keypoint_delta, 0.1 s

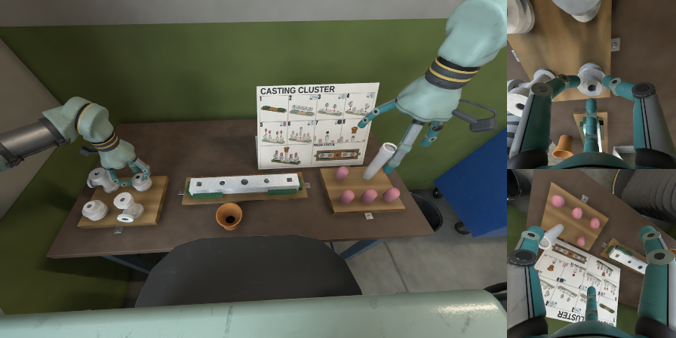R 321 319 315, 0 100 0, -100 0 -5, 142, tips 0 -82 147, 71 41 147, -71 41 147. L -392 526 367, 0 100 0, -46 0 89, 39, tips 0 27 147, 24 -14 147, -24 -14 147. Base. Head -3 53. Camera 612, 0 80 60, 100 0 0

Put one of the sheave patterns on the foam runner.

R500500500500500500500500500 L500509500501501496497501504t500498500i498501500m502501500 B500500500 E500500
